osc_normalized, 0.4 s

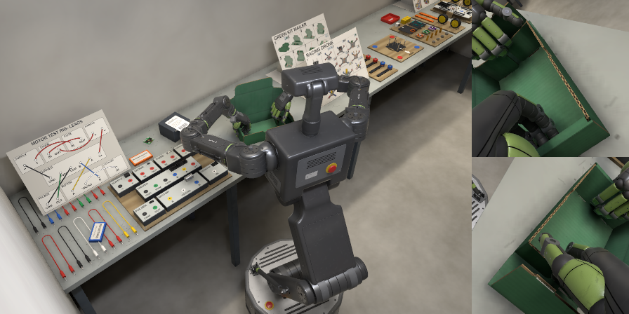R 497 -194 910, 4 -31 -95, -3 95 -31, 0, tips 64 95 80, 23 81 105, 5 84 111, -13 79 106, -32 69 91. L 503 58 877, 1 10 -100, 5 99 10, 19, tips 15 -28 124, 21 -62 124, 4 -64 123, -12 -62 120, -27 -62 109. Base. Camera -916 671 2212, 67 -27 -69, -41 -91 -3

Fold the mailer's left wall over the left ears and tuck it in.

[0.000, 0.003, 0.000, 0.000, 0.000, 0.000, 1.00, 0.000, 0.000, 0.000, 0.000, 0.000, 0.000, 0.000, 0.000, 0.000, 0.000, 0.000, 0.000, 0.000, 0.000, 0.000, 0.000, 0.018, 0.002, -0.275, 0.016, 0.003, 0.93, 0.000, 0.000, 0.000, 0.000, 0.011, -0.005, 0.000, 0.000, 0.000, 0.000, 0.000, 0.000, 0.000, -0.007, 0.000, 0.000, 0.000, 0.000]
